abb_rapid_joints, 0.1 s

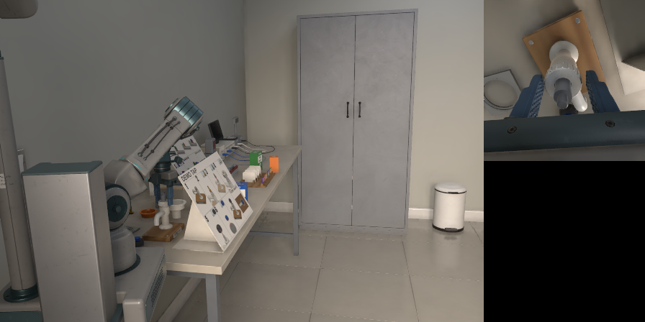R joints 38 59 56 86 128 -64 62, 641 -50 126, -1 1 -100, -55 -84 0, 50. Torso joints 605. Base. Camera -1037 -361 654, 97 1 -22, 0 -100 -4
MoveAbsJ [38.0,58.9,55.9,85.9,128.4,-63.8,61.9], vmax, fine, tool0;
g_MoveTo 50.2;
Set_torso [605.1];
Set_base [0.0,0.0,0.0];

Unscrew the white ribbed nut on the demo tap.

MoveAbsJ [35.5,56.0,50.4,85.9,133.5,-61.0,87.6], vmax, fine, tool0;
